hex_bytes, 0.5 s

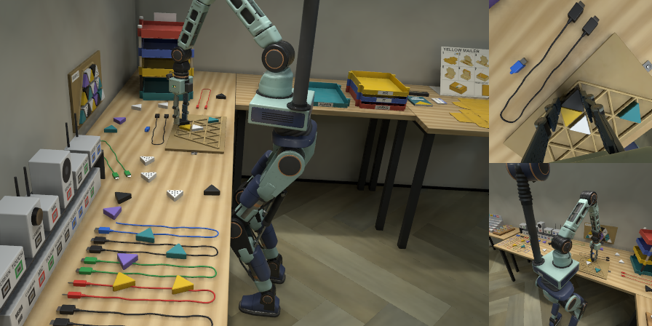R -231 733 1968, 0 100 0, 49 0 87, 46. Base. Camera 788, 3 43 90, 100 -7 0

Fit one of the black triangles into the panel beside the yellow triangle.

8048038977E47F981DB27800800800
